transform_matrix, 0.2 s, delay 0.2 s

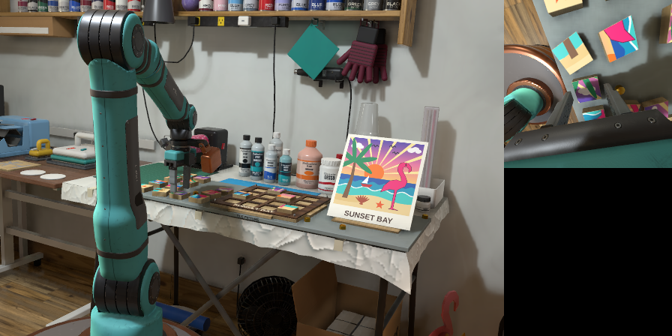R 365 289 53, 0 0 -100, 91 42 0, 58. Camera -438 -1140 440, 60 78 -19, 80 -60 5
matrix: -0.421 0.907 0.004 0.365 0.907 0.421 -0.002 0.289 -0.004 0.002 -1.000 0.053; gripper: 0.058

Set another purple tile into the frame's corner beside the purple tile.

matrix: -0.420 0.907 0.001 0.365 0.907 0.420 -0.004 0.288 -0.004 -0.001 -1.000 0.036; gripper: 0.038
